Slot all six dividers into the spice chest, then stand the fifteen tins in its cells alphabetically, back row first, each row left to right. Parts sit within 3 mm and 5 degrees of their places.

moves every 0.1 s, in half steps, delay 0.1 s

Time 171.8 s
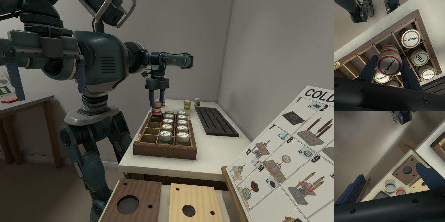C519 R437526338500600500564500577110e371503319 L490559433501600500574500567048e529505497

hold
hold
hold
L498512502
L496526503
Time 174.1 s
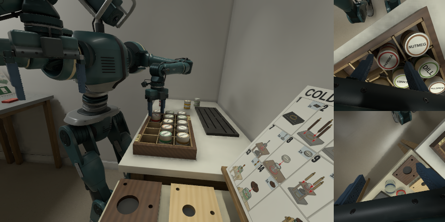C519 R437527338500600500564500577110e371503319 L491567435501600499574500567066e529509503

L551480579500496500500
L557494588
L557498588500496500500
L557500588502496500500
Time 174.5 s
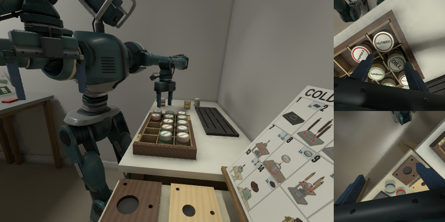C519 R437526338500600500564500577110e371503319 L501563450501600499573500568066e524507523

L557500588502496500500
L559500588
L559500588500496500500
L557500588500496500500
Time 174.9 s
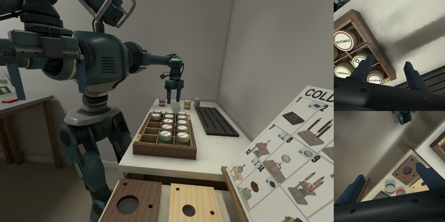C519 R437526338500600500564500577110e371503319 L514563470500600499571500570066e509506546

L557500588502496500500
L557500588502496500500
L559500590502496500500
L559500588502496500500
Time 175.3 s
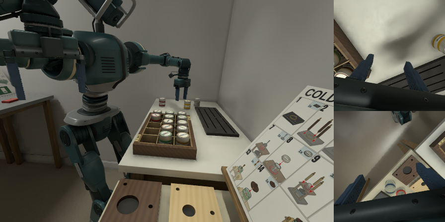C519 R437526338500600500564500577110e371503319 L527563489500600499569500573066e495505558

L559500586500496500500
L559498588500496498500
L557500590502496498500
L557500588502496500500
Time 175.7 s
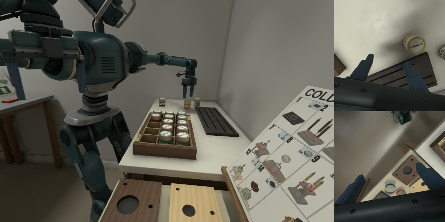C519 R437526338500600500564500577110e371503319 L542563512500600499566500575066e486504563

L559500586
L559500586500496500500
L557502588
L557512586502496498500
